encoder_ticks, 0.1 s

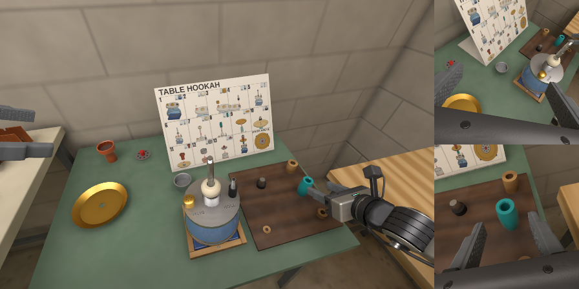R joints -14 62 -18 118 -163 27 40, 437 -295 92, 79 23 -57, 28 -96 0, 56. L joints 8 46 37 133 -86 97 -12, 360 290 366, 58 -58 -57, -71 -71 0, 110. Torso joints 410. Base. Head 0 43. Camera 123 0 558, 73 0 -68, 0 -100 0
1888,2756,1846,3388,190,2354,2508,56,2137,2567,2474,3557,1065,3151,1906,110,410,0,0,2048,2047,2538

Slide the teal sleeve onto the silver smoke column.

1937,2702,1814,3334,217,2351,2439,56,2136,2566,2475,3557,1065,3151,1905,110,411,0,0,2048,2046,2538
